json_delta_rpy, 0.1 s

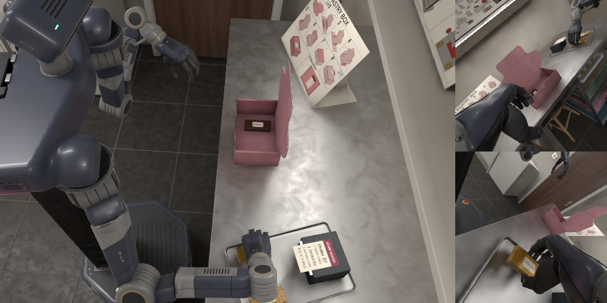R 458 -287 37, 20 13 -97, -10 99 11, 40, tips 15 20 124, 21 75 125, 4 75 125, -13 70 121, -28 72 109. L 293 298 194, 21 -14 -97, -82 51 -25, 50, tips 15 -15 124, 21 -79 126, 4 -80 125, -12 -80 121, -28 -82 109. Base. Camera 315 -645 1130, 8 55 -83, 99 -12 2

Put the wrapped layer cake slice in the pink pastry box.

{"right": {"position": {"x": 0.0, "y": 1.4, "z": 23.4}, "grip": 0.27}, "left": {"grip": 0.51}}
